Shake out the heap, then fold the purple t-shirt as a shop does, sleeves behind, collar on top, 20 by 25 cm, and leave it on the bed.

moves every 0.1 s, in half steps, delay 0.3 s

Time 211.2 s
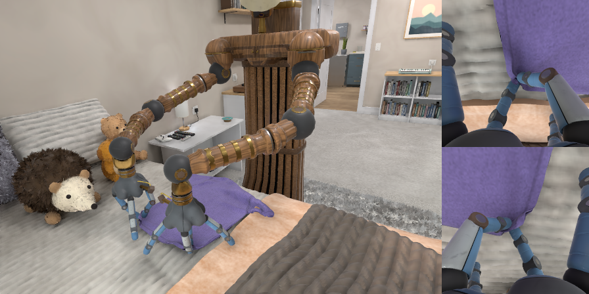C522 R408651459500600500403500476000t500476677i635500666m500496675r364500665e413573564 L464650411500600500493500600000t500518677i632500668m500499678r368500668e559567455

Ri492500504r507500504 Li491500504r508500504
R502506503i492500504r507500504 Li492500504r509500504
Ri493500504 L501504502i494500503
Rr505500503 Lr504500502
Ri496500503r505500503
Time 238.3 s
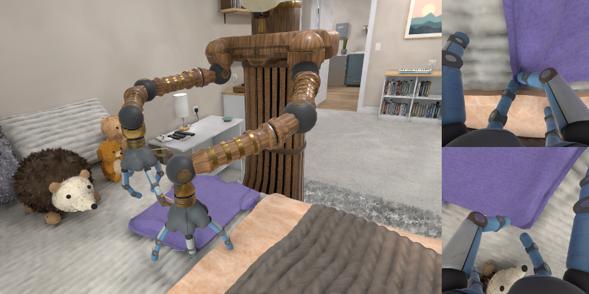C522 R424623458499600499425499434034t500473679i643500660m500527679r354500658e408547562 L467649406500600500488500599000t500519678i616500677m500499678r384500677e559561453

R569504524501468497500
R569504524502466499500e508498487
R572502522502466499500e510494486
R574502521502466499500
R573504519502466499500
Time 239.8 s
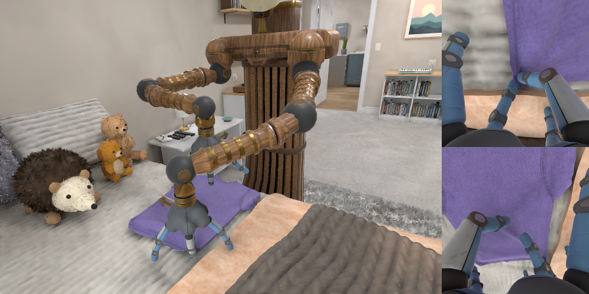C522 R483623475500600500513500401034t500473679i643500660m500527679r354500658e414547555 L467649406500600500488500599000t500519678i616500677m500499678r384500677e559561454

R563514511500466500500e527508475
R562516509499466498500e530508473
R559520509499468498500
R558522507500468500500
R558524507500466500500
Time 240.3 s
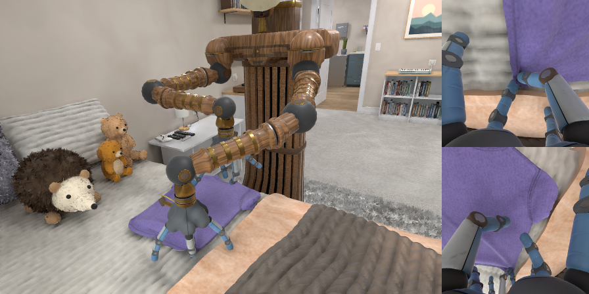C522 R501626478500600500545500411034t500473679i643500660m500527679r354500658e422548547 L467649406500600500488500599000t500519678i616500677m500499678r384500677e559560454

R558526507500466500500
R555526507499468498500e536506474
R549524506499472498500e532508479
R541522504499476498500e528512484
R531518503500480500500
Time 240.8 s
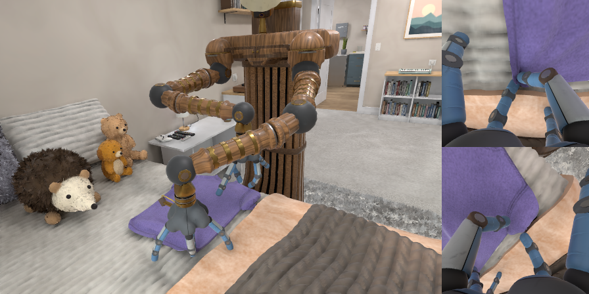C522 R517633479500600501571501430034t500473679i643500660m500527679r354500658e432552539 L467649406500600500488500599000t500519678i616500677m500499678r384500677e559561454

R522514504500486500500
R511508502497492499500
R504502502
hold
hold
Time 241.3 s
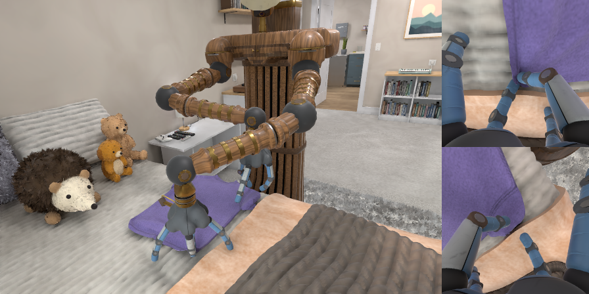C522 R526637479500600501583500445034t500473679i643500660m500527679r354500658e439554535 L467649406500600500488500599000t500519678i616500677m500499678r384500677e559560454

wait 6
R498500501
R498506501
R499514503
R501522504
R499530503
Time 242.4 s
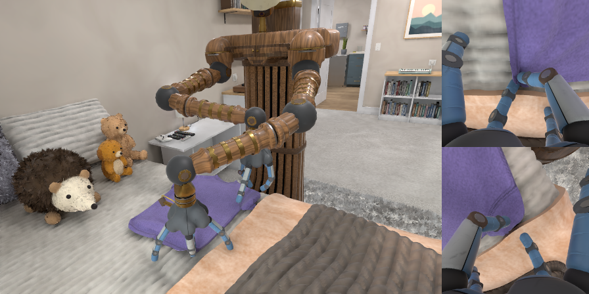C522 R526637479500600500584500446034t500473679i643500660m500527679r354500658e439554535 L467649406500600500488500599000t500519678i616500677m500499678r384500677e559560454

R499534503
R499534503e503510498
R499530503500500500500
R501524502
R499516503
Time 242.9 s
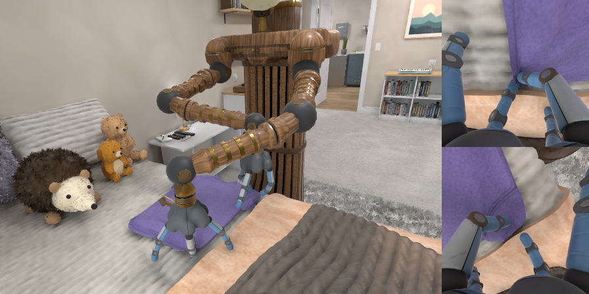C522 R526644479500600500584500445034t500473679i643500660m500527679r354500658e440558535 L467649406500600500488500599000t500519678i616500677m500499678r384500677e559560454

hold
R499502503
hold
hold
R499502503
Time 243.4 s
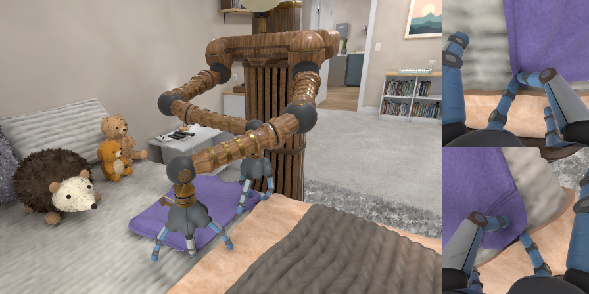C522 R526649479500600500584500446034t500473679i643500660m500527679r354500658e440560535 L467649406500600500488500599000t500519678i616500677m500499678r384500677e559561454

hold
R499504503
hold
hold
hold
R499502503
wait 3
Rt500504500i503500497m500496500
hold
Rt500504500m500495500
Rt500505500m500495500
